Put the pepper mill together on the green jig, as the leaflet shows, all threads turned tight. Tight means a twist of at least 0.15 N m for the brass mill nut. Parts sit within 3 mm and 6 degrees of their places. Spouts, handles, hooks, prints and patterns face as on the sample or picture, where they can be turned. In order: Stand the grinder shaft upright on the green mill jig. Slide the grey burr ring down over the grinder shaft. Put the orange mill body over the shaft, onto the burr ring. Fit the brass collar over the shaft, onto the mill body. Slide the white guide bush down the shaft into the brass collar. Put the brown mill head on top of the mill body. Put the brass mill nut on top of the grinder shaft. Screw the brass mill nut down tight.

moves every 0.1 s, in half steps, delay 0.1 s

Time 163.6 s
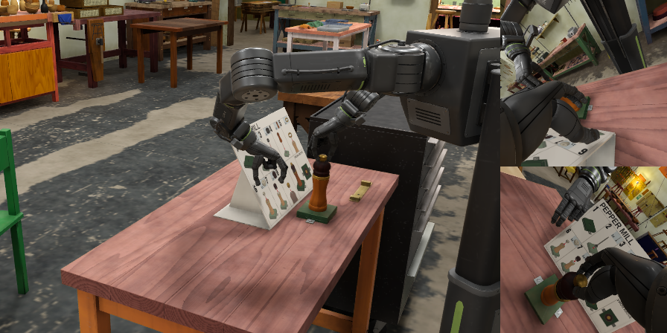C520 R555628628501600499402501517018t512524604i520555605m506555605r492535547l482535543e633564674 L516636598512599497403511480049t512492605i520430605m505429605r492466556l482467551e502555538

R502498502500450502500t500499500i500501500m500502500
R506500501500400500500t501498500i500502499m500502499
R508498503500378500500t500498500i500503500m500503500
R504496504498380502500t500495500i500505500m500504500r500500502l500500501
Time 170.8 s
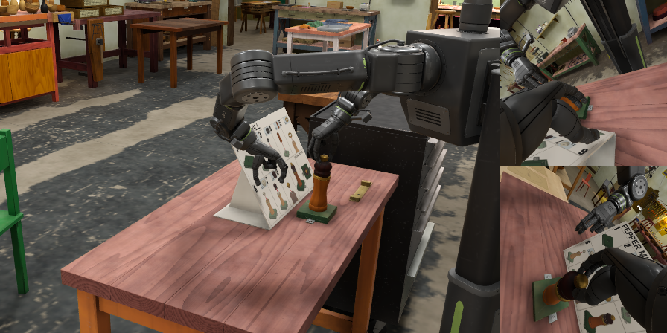C520 R556629628503600500408503461026t511521604i520559605m505559605r492534547l481534544e633555675 L516636598512599497403511480049t512492605i520430605m505429605r492466556l482467551e502555538

R492492505499396506500t501498500i500501500m500501500r500499503l501499503
R498494500498384502500r500500506
R504496498496368502500t501498500i500501500r500500505
R504496496494364501500t501502500i500498500m500499500r500500505l500499504e430552449
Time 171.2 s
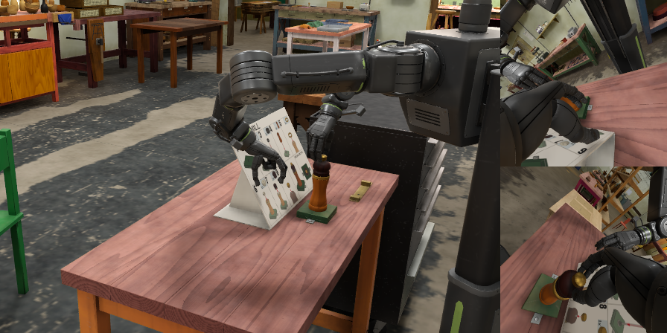C520 R555628629502600502444503417029t512519604i520560605m505560605r492534551l482533546e632558674 L516636598512599497403511480049t512492605i520430605m505429605r492466556l482467551e502555538

R501496494494394503500t501508500i500493500m500493500
R501496494496436502500t501506501m500494501l500500503
Rt501504500i499498500m500498500l500501500
R506498499500490500500t501508498i499497499m500498499r500500498l500501498
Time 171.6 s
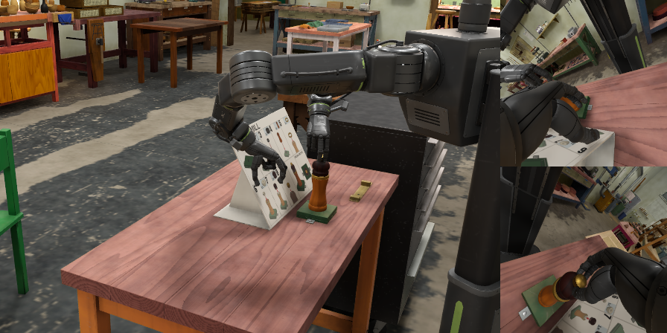C520 R554628628500600499495499400020t513523605i521556605m505555605r492533555l482533550e623565667 L516636598512599497403512480049t512492605i520430605m505429605r492466556l482467551e502555538

Rt501514495i499495498m500496497l501500498
Rt500512496i499494498r500500497l501500498
Rt500513496i499491498m500493498l501500498
Rt500512497r500500498
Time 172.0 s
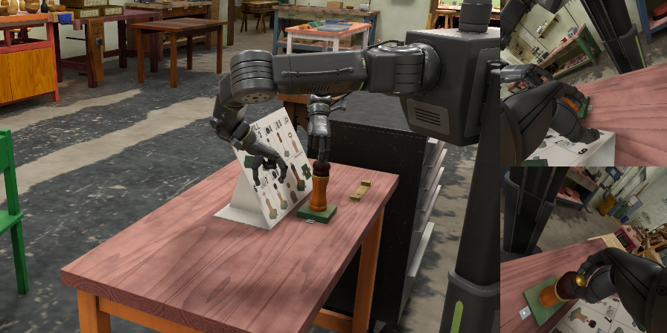C520 R555628628500600499498499400018t513526604i520556605m505556604r492533553l483533547e622565667 L516636598512599497403511480049t512492605i520430605m505429605r492466556l482467551e502555538

R502498500500520500500r500500498l500500498
R504500500502562500500t500513496r500500498l500500498e537484528
R504500502502600500500
R506500499500624502500t502514496i499494498r500500498l500500498e555436542
